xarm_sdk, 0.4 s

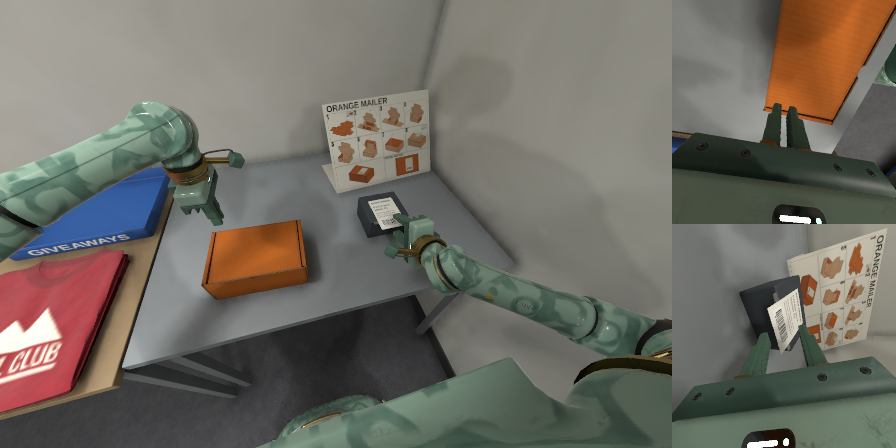R 478 -285 94, 90 -3 -43, 43 0 90, 40. L 560 149 167, 2 1 -100, -100 7 -2, 9. Base. Head -16 49. Camera 150 -21 548, 63 -18 -76, -27 -96 0
right.set_servo_cartesian([477.7, -285.1, 94.0, 115.2, 0.7, 88.7])
right.set_gripper_position(312)
left.set_servo_cartesian([559.8, 148.7, 166.6, -178.8, 0.7, -94.0])
left.set_gripper_position(70)
base.move(0.0, 0.0, 0.0)
head.move(-15.6, 49.1)

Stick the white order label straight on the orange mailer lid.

right.set_servo_cartesian([486.9, -284.6, 91.9, 115.1, 0.7, 88.8])
left.set_servo_cartesian([559.9, 148.9, 166.3, -178.9, 0.7, -94.0])
left.set_gripper_position(74)
base.move(-0.2, 0.0, 0.0)
